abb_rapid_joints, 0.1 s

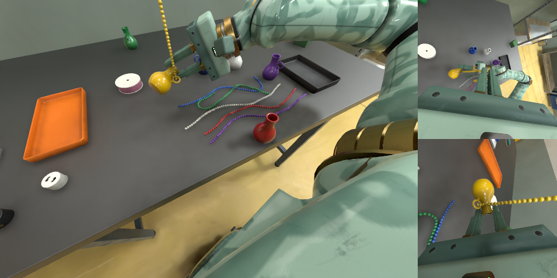R joints 145 79 -111 133 103 -33 108, 571 -185 88, 56 70 -45, 35 29 89, 24. L joints 150 -6 -61 55 -104 101 10, 545 -161 352, 20 -66 -72, -61 -66 43, 4. Torso joints 64. Camera 267 -45 274, 43 -35 -83, -63 -78 0
T_ROB_R: MoveAbsJ [144.7,78.6,-111.3,132.6,103.4,-32.6,107.6], vmax, fine, tool0;
T_ROB_R: g_MoveTo 23.9;
T_ROB_L: MoveAbsJ [149.8,-5.5,-61.2,55.2,-104.3,101.0,9.9], vmax, fine, tool0;
T_ROB_L: g_MoveTo 4.1;
Set_torso [64.0];

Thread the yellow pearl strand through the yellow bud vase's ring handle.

T_ROB_R: MoveAbsJ [144.6,78.7,-111.3,132.6,103.4,-32.5,107.5], vmax, fine, tool0;
T_ROB_R: g_MoveTo 0.0;
T_ROB_L: MoveAbsJ [147.8,-4.4,-61.2,59.1,-104.9,99.6,12.3], vmax, fine, tool0;
T_ROB_L: g_MoveTo 0.4;
